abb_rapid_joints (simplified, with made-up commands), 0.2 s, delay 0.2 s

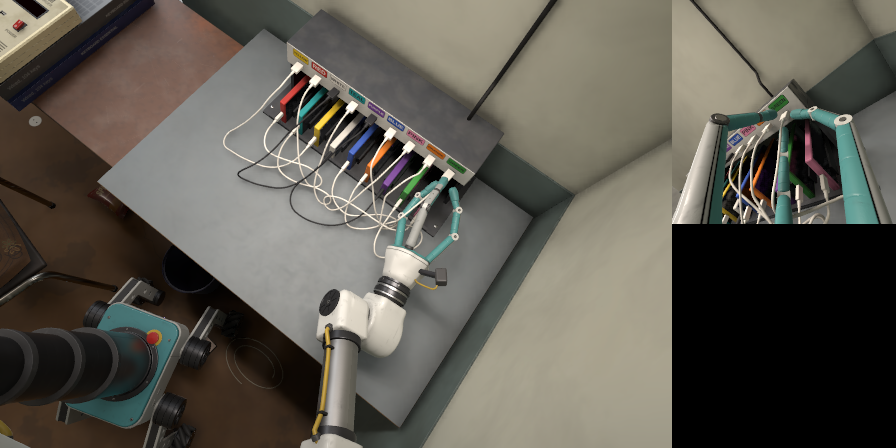R joints -26 60 -7 97 88 37 132, 551 -606 147, 99 -14 7, 2 -32 -95, 24, tips 0 -19 199, 16 9 199, -16 9 200. Torso joints 465. Base. Camera 180 -464 841, 32 3 -95, 33 -94 8
MoveAbsJ [-25.8,60.3,-6.7,97.4,88.4,36.7,131.8], v10, fine, tool0;
g_MoveTo 23.9;
Set_thumb [0.0,-18.6,199.3];
Set_index [15.9,8.9,199.4];
Set_middle [-15.9,8.8,199.7];
Set_torso [465.0];
Set_base [0.0,0.0,0.0];

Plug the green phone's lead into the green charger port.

MoveAbsJ [-33.3,62.5,-3.8,99.5,87.8,40.5,134.3], v150, fine, tool0;
g_MoveTo 24.0;
Set_thumb [0.0,-18.6,199.2];
Set_index [16.0,9.0,199.3];
Set_middle [-15.8,8.9,199.7];
Set_torso [464.2];
Set_base [0.0,-0.1,0.0];
